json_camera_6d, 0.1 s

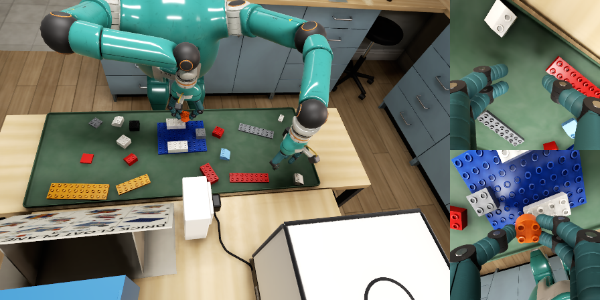R -130 -118 904, -13 53 84, -98 -22 -1, 21, tips 0 -18 145, 12 21 146, -12 21 146. L 181 38 856, -13 53 84, -80 45 -40, 40, tips 0 29 145, 12 -28 146, -12 -27 146. Base. Camera 778, 12 -54 -83
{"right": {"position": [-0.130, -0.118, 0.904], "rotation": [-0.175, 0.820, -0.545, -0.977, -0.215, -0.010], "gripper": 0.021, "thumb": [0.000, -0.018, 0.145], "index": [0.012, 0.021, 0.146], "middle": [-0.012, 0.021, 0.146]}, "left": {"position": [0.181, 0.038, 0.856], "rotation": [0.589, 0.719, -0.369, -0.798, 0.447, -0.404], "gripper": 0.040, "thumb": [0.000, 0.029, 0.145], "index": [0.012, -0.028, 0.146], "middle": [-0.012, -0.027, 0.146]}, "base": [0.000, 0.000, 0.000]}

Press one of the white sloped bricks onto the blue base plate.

{"right": {"position": [-0.095, -0.120, 0.918], "rotation": [0.031, 0.849, -0.527, -0.992, -0.038, -0.119], "gripper": 0.006, "thumb": [0.000, 0.013, 0.128], "index": [0.012, -0.006, 0.134], "middle": [-0.012, -0.006, 0.134]}, "left": {"position": [0.225, 0.059, 0.850], "rotation": [0.832, 0.513, -0.210, -0.541, 0.668, -0.510], "gripper": 0.039, "thumb": [0.000, 0.029, 0.145], "index": [0.012, -0.028, 0.146], "middle": [-0.012, -0.028, 0.146]}, "base": [0.000, 0.000, 0.000]}
